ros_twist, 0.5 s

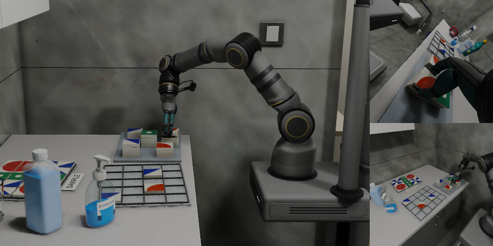R 432 -146 971, 0 0 -100, 12 99 0, 47, tips 13 9 105, 18 68 105, 4 69 105. Base. Camera 416 1590 1490, -2 -96 -27, -100 2 1

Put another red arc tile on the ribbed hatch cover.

twist: {linear: {x: 0.013, y: 0.168, z: 0.035}, angular: {x: -0.01, y: 0.00, z: -0.53}}
gripper: {position: 0.032}
thumb: {thumb_x: 0.000, thumb_y: 0.000, thumb_z: 0.000}
index: {index_x: 0.000, index_y: 0.000, index_z: 0.000}
middle: {middle_x: 0.000, middle_y: 0.000, middle_z: 0.000}
cmd_vel: {linear: {x: 0.000, y: 0.000}, angular: {z: 0.000}}
